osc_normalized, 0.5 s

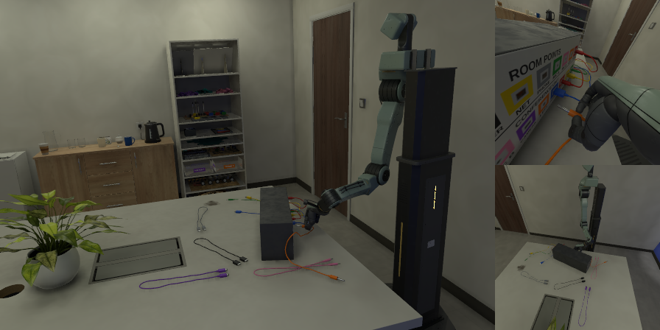R 163 465 788, 24 28 -93, 86 -51 7, 0, tips 23 42 129, 24 68 131, 8 54 76, -14 52 67. Base. Camera -1240 1452 1574, 87 -42 -26, -45 -89 -5

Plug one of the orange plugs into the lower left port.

[0.052, 0.098, 0.002, -0.104, 0.054, 0.122, 1.00, 0.000, 0.000, 0.000, 0.000, 0.000, 0.000, 0.000, 0.000, 0.000, 0.000, 0.000, 0.000, 0.000, 0.000, 0.000]
